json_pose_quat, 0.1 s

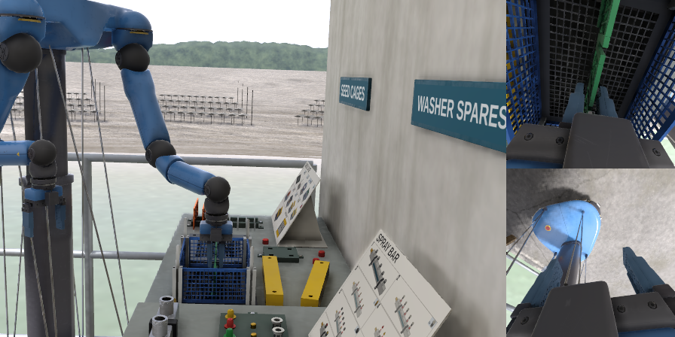R 165 -216 995, 0 0 -100, 0 -100 0, 94. L 567 76 902, 0 0 -100, -80 -59 0, 22. Base. Camera 1493 -1158 1459, -54 83 -17, 83 55 4
{"right": {"position": [0.165, -0.216, 0.995], "rotation": [0.000, 1.000, 0.000, 0.000], "gripper": 0.094}, "left": {"position": [0.567, 0.076, 0.902], "rotation": [0.000, -0.893, 0.451, -0.001], "gripper": 0.022}, "base": [0.000, 0.000, 0.000]}

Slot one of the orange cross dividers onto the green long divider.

{"right": {"position": [0.165, -0.215, 0.995]}, "left": {"position": [0.565, 0.078, 0.928], "rotation": [0.000, -0.893, 0.450, 0.001]}}
